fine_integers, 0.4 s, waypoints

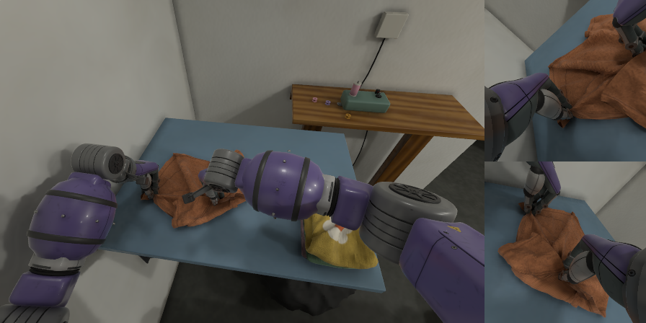R 467 139 20, -9 -6 -99, 82 56 -11, 0, tips 15 38 125, 21 50 126, 3 48 126, -13 47 122. L 466 321 18, -16 4 -99, -99 4 17, 0, tips 15 -37 126, 21 -52 126, 4 -50 127, -12 -47 122. Base. Head 8 48. Camera 152 11 544, 66 9 -74, 14 -99 0
46661,13875,2037,-14366,-27317,1495,0,1490,3763,12528,2090,5042,12558,300,4823,12582,-1288,4725,12180,46579,32092,1757,21094,-21943,-2217,0,1529,-3677,12637,2138,-5240,12607,396,-5010,12683,-1245,-4687,12193,0,0,0,1389,8361

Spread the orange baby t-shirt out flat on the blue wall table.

46567,13869,1936,-14372,-27323,1409,0,2193,8253,9786,1774,2224,10966,543,3421,11715,-1285,4707,12176,46420,32075,1448,21057,-21914,-2298,0,2152,-8575,9690,1868,-2546,11195,511,-3389,11735,-1245,-4679,12194,12,-2,0,1389,8361
